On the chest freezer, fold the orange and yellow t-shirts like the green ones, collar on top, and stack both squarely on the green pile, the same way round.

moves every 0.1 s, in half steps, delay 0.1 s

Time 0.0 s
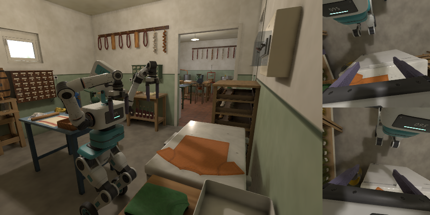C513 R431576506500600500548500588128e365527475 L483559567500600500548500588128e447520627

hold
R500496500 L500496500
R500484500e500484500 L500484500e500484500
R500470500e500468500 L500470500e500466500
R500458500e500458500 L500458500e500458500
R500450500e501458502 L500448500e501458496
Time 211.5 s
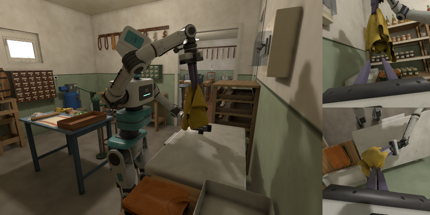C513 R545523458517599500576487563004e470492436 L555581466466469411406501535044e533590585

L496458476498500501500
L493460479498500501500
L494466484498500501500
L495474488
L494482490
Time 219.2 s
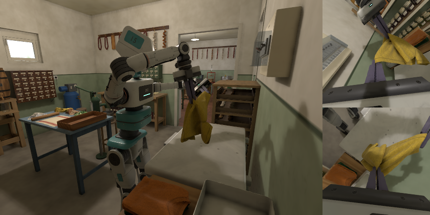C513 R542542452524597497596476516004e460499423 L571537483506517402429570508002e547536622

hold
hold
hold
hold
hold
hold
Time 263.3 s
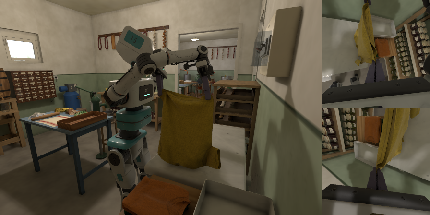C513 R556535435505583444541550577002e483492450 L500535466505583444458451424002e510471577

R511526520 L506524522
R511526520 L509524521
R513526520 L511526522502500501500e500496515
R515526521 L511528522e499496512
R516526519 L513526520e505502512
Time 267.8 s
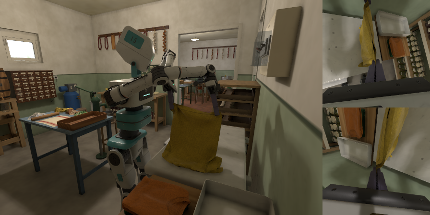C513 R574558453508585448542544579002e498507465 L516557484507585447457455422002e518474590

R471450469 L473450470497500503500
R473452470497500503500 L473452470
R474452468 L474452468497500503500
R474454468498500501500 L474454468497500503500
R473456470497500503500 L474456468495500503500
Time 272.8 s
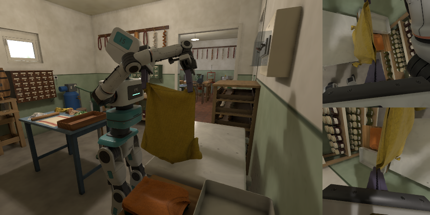C513 R536526438503581441540553575002e463491460 L478526470503581441459447426002e488471584

hold
hold
hold
hold
hold
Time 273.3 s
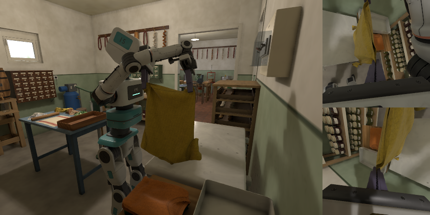C513 R536526438503581441540553575002e463491460 L478526470503581441459447426002e488471584

hold
hold
hold
hold
hold
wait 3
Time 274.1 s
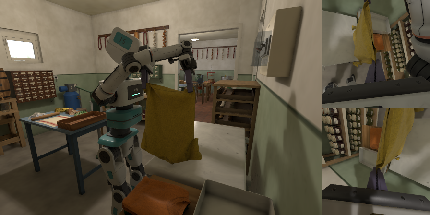C513 R536526438503581441540553575002e463491460 L478526470503581441459447426002e488471584

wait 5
R501502502 L502502501
R505504504 L505506504
R507510506 L509510505
R509514507 L509514507
R511518507 L510518509
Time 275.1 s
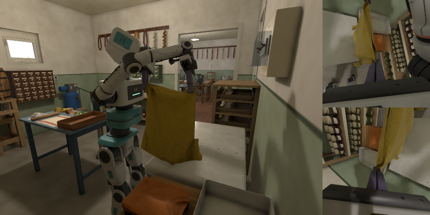C513 R537528439503581441540553575002e464492461 L479527471503581441459447426002e490471585

R512520510 L511522511
R515522514 L513522512
R516524517 L516522517
R517524521 L519522522
R518522526 L518524526
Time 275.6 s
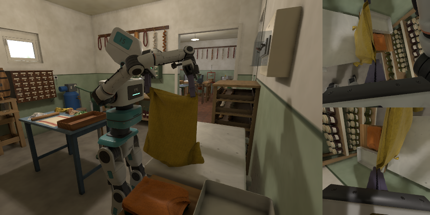C513 R540534443503581441540553574002e468495464 L483533474503581441459447426002e493472589

R520522533 L521524531
R523522536 L523522536
R524524540 L524522540
R524524540 L524522542
R523518537 L521520537
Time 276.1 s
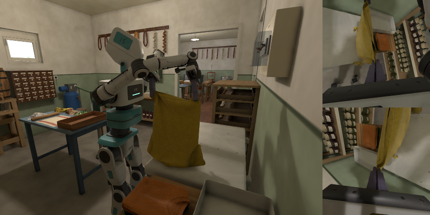C513 R547540453503581441540553575002e474500472 L489540484503581441459447426002e497474599

R518514532 L519516530
R513510520 L513512522
R508508510 L507506512
R503504505 L503502505
hold
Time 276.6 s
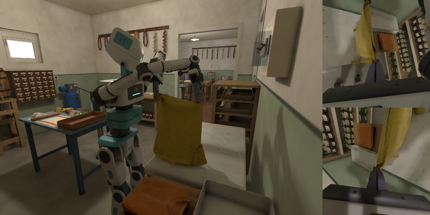C513 R550544459503581441540553575002e477503478 L493543490503581441459447426002e499475604

hold
hold
hold
hold
hold
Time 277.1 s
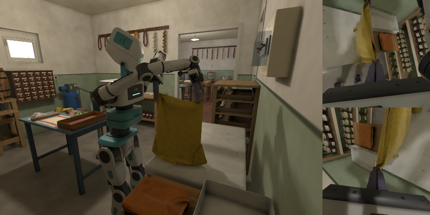C513 R551544459503581441540553575002e477503478 L493543490503581441459447426002e499475603

hold
hold
hold
hold
hold
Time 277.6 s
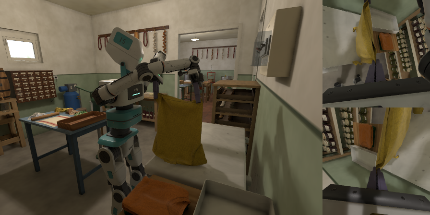C513 R550544459503581441540553575002e477503478 L493543490503581441459447426002e499475603

hold
hold
hold
hold
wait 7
R501502502 L501504502
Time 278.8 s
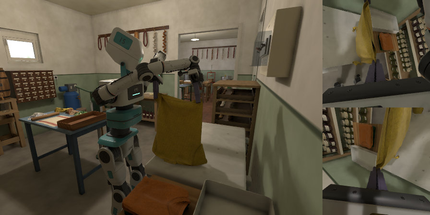C513 R550544459503581441540553575002e477503478 L493543490503581441459447426002e499475603

R501508504 L502510507
R503518511 L503516511
R504524516502500501500 L504524516
R504532522 L504532522502500499500
R503536526 L501536525
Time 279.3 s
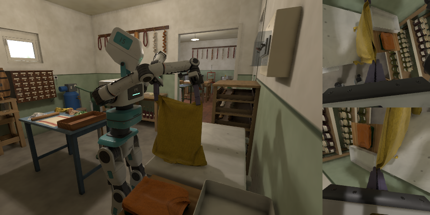C513 R551548462503581442540552575002e478504479 L494548493503581441459447425002e500475605

R498536529501500498500 L498536529
R493534531502500499500 L495534532
R489530532 L489530532502500499500
R487528534502500499500 L485526533
R483524533 L485524533
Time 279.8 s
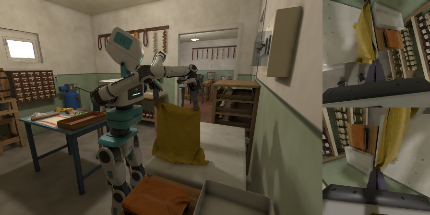C513 R549558471504582443541551576002e479506478 L492558502504582443459449425002e498474610

R483522533 L485524533502500501500
R487524534502500501500 L487524534504500499500e502504517
R491526533504500499500 L491524533e514512518
R495526532 L495526532502500499500e516514517
R500526529504500499500 L498528529e509508513
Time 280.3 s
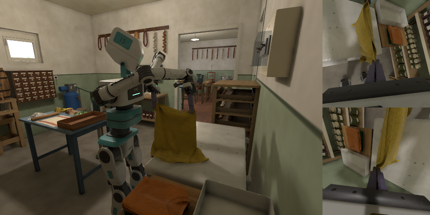C513 R546564479505583444542549576002e479506477 L489564511505583444458451424002e498475615

R501524525 L502524523504498499500e506504510
R501520519502500499500 L501518519e506508508
R501514513 L501512513e511510507
R502506509 L502508507e511508505
L501504504
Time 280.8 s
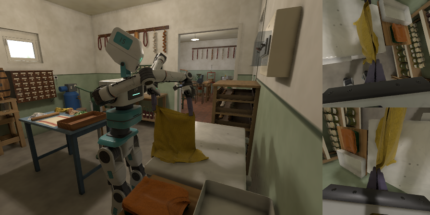C513 R546569485506584446542547577002e480509479 L489569516506584446458453422002e500478617

R500502500
hold
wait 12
R499500498 L501500498 B500500501
L501500498500502500500 B501500502
R499498498 L499500498 B501500504
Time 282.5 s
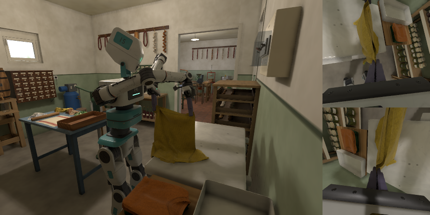C513 R547570485506584446542547577002e481509479 L489570516506584446458453422002e501478618

R497500495 L499500498 B500500505
R495500495500502500500 L497500497 B500500507
R492498492 L495498496500502500500 B501500509
R493500488500502500500 L495498495500504500500 B501500510
R492502485500504500500 L496500493500504500500 B501500511
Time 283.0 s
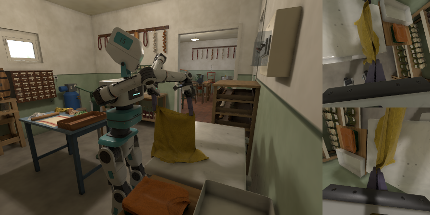C513 R547569486507584446541547578002e482508479 L489570517506584446459453422002e500478618

R488500482500504500500 L492500492500504500500 B501500513
R487500480500504500500 L491500489500504500500 B502500514
R485500479499506502500 L491500489500504500500 B502500515
R484500477499506502500 L491500487500506500500 B501500516
R484500475500506500500 L491500487500506500500 B501500518
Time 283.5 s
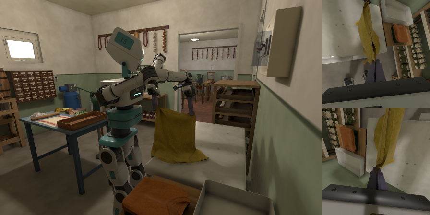C513 R548570488507584446540547578002e486507476 L490570518507584446459453421002e498478620

R483498472500506500500 L489500487500506500500 B502500519
R481500470499506502500 L488500484498506499500 B502500519
R480502467499508502500 L488500482499506502500 B502500520
R478500467500508500500e487486472 L486500484500508500500 B502500521
R478498467500508500500 L486500484500508500500 B502500522
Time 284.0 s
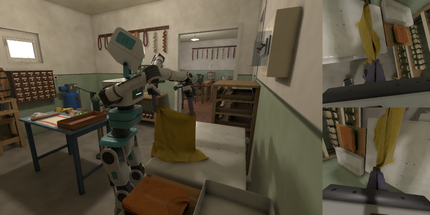C513 R549570489507584446540547579002e490504473 L490570518507584446460453421002e495479621

R477500464500508500500 L486500482500508500500 B502500523
R477500463500510500500 L487500480500508500500 B502500523
R476500460499510502500 L487500480500510500500 B502500523
R474500460499508502500 L485500479500510500500 B502500523
R476500460500508500500 L485498479498508501500 B502500524
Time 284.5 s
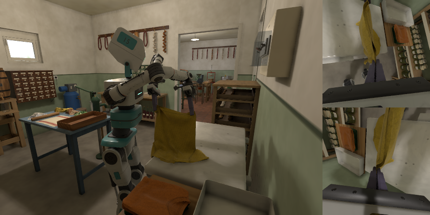C513 R549570489507584446540547579002e494503470 L490570518508584447460453421002e493479621

R476500460500510500500 L485498479498508501500 B502500524
R473500462499510502500 L485500479500510500500 B503500524
R474500460500510500500 L485500479500510500500 B503500524
R476500458500510500500 L485500479500510500500 B502500524
R474500460499510502500 L483500479500510500500 B502500523
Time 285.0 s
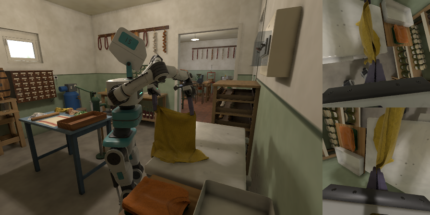C513 R549570489508584446540547579002e500502465 L490570518507584446460453421002e491481623

R474498460499510502500 L483500479500508500500 B502500522
R476500460500510500500 L487500480500508500500 B502500522
R476500460500508500500 L487500480500510500500 B502500522
R477500463500508500500 L484500481500510500500 B502500521
R477500464499508502500e481494470 L486500482500508500500 B502500520
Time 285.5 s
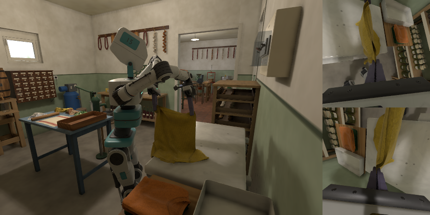C513 R549570488508584446540547579002e503501462 L490570518507584446460453421002e489482623

R477500464499508502500 L487500480499508502500 B502500519
R479500465500508500500 L486498482499508502500 B502500518
R480500467500508500500 L488498482498506499500 B501501517
R481498470500508500500 L490500485498506499500 B501501516
R481498472500508500500 L490500485500506500500 B501500515
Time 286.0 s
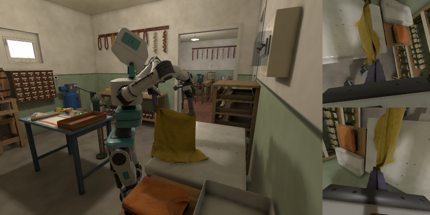C513 R548570488507584446540547579002e506501460 L490570518507584446460453422002e487484624

R485500471499506502500 L490500485500506500500 B501499513
R485502471499506502500 L492500485500506500500 B501500512
R486500475500506500500 L491500487500506500500 B501500510
R486498482498504499500 L492500492500504500500 B501500509
R488500482500504500500 L494500492500504500500 B501500508
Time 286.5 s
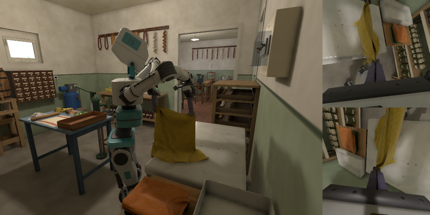C513 R547570486506584446541547578002e508502457 L489570517506584446458453422002e486486623

R492502485500504500500 L494500492500504500500 B501500506
R493500488 L496500493 B501500505
R494498490500502500500 L497500495500502500500
R494500492 L497500495 B500500501
R496500493 L499500496500502500500
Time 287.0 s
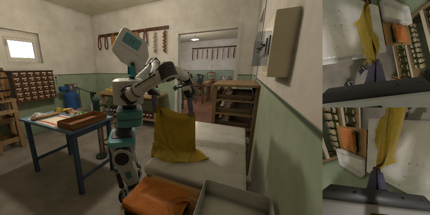C513 R547570485506584446542547578002e509502455 L489570516506584446458453422002e486486623

R497500495 L499498498
R501500498500502500500
R500500500 L500500500
hold
hold
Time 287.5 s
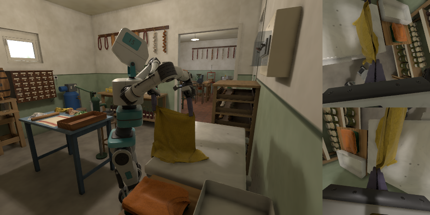C513 R546570484505584446543547577002e508503454 L489570516505584446457453423002e486486623

hold
hold
R505500505 L501500504
R508502510500498500500 L504502509500498500500
R507506512 L506506510
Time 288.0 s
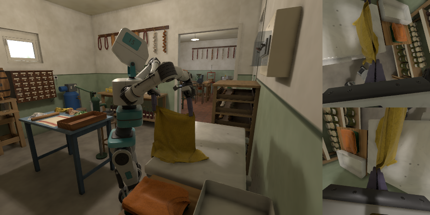C513 R546570484505584446543547577002e508502455 L489570516505584446457453423002e486487623

R506508508 L506508508
R509512507 L508512508502500501500
R510516509501500498500 L511514511
R513518512 L515518514502502501500
R515520512501500498500 L516522517
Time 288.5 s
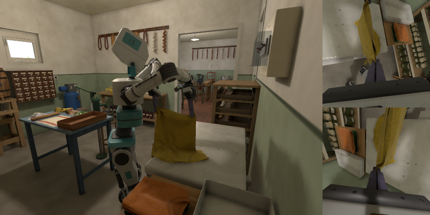C513 R549573487506584446543546578002e511504458 L492573519506584447457454422002e488489625

R519526515 L521524520501502498500
R520528518501500496500 L523528521
R524530519501502496500 L525530523502502499500
R526532520501502496500 L529532524
R527534522501500496500 L532534527502502499500
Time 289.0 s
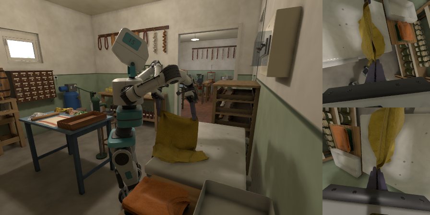C513 R555580492507584447545545577002e516507464 L498580525505585448455455423002e491494630

R531536523502500494500 L534536528502502499500
R533538524502500494500 L537536531503502497500
R535540524502500494500 L541538532505502497500
R536542527502500494500 L541542532504502499500
R538542527500500494500 L540544534502502499500
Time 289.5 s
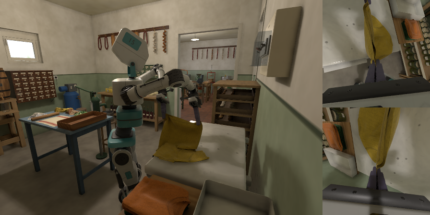C513 R563590498510584447547542577002e521512470 L507590532505586450453458423002e494501634

R540542530500500494500 L542544536503502497500
R538544529500500492500 L542542535503504497500
R538544529500500492500e514524541 L542542535503504497500
R538544529502500492500e513524543 L540544536502502499500
R536542529502500492500 L538542535502502499500
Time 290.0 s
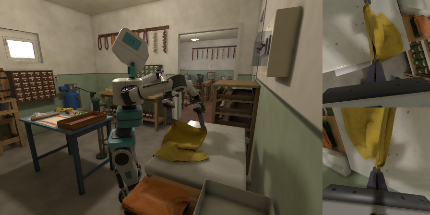C513 R574603506515583447551540577002e526521485 L520603543505587452449461423002e497514642

R532542527500500494500 L536542535505502497500
R529542529500500494500 L536542535505502497500
R529542529500500492500 L534542534503504497500
R528538526 L531538531
R525534523502500494500 L527534528502502499500
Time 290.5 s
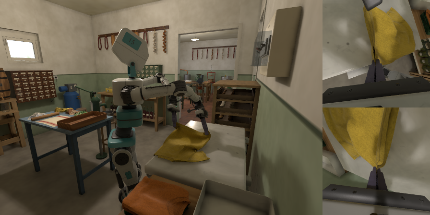C513 R582614514519582447553537576002e528529494 L528614551505589454446464424002e498522645

R521528520502502494500 L524530525502502499500
R518526517499502496500 L519524522502502499500
R513520514499500496500 L516520517
R509514511 L513516514
R507510506 L508510508501502498500
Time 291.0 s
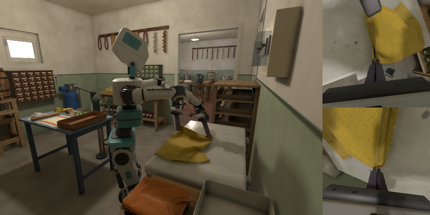C513 R588622519522581446556535575002e528537504 L535622558505589455445465424002e498529648

R505506505 L505504505
R503502503501500498500
L502500501
hold
hold
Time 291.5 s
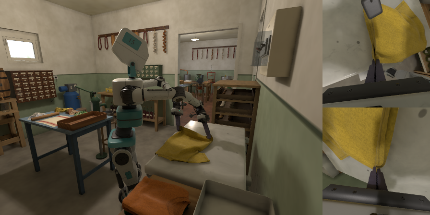C513 R589623520523581446556534576002e528538505 L536623559505589455444466425002e498530648

R500500500
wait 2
R501504502 L503504503
R504508507499502502500 L506508508
R509514511 L509512513499502502500
R511516513498502501500 L512514516498502501500
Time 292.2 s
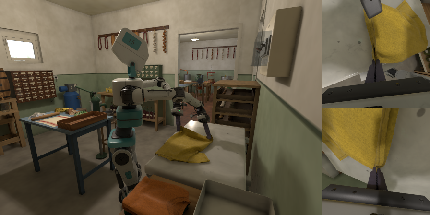C513 R590625521521581446556535575002e528541508 L537625561505589455444465425002e498532648

R509514511 L511514513498502501500
R508510510498500499500 L509512511498502501500
R506508508498500499500 L508508508
R503506503498500501517 L505504505498500501517
R497500495 L496500499
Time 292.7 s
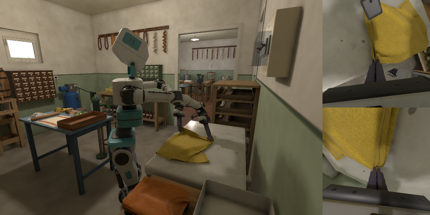C513 R592628524520580444556538574002e525547515 L540628564502588453444462427002e497536650

R492496492500500500525 L492496492500500500525
R492494490 L493494488
R494496490500502500525 L494496490501500498533
R496496493 L495498495
R495496495500500500500 L495498495
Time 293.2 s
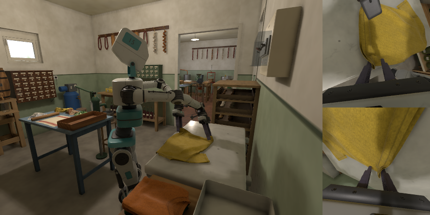C513 R590627521520580444557538573036e526545512 L538627562503588453443463427035e497535650

L497498495
hold
R498500499
hold
hold
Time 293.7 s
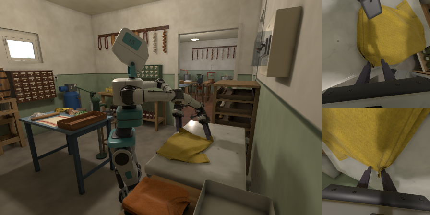C513 R589626521520580444556538573036e527543510 L537626561503588453443463427035e498535649

hold
R501500502 L501500502
R503500505502500499500 L503500505
R506500508503500497500 L506498510
R508498510503500497500 L509498513
R508500515503500497500 L512498516
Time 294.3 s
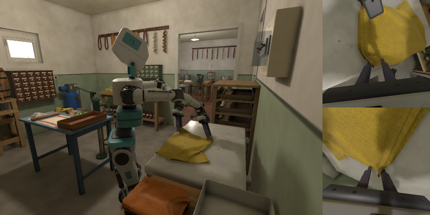C513 R590626522521581445557536574036e527543510 L538626562503588453443463427035e497535650

R509498519505500495500 L514498518
R511496522508498492500 L517496521
R513494522509498490500 L518492524
R511492522509500490500 L518490526
R508488523509500490500 L520486526
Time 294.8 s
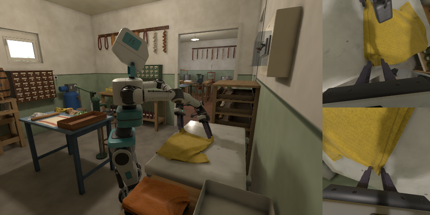C513 R593625527526582450558528576036e527542511 L542625567503588453443462427035e496536653

R506486522509500490500 L516482523
R500484521511500491500 L515480521502504501500
R497478520512502493500 L513476520507514498500
R492476521513504497500 L511472520512522495500
R488472520513508504500 L509468521514526494500
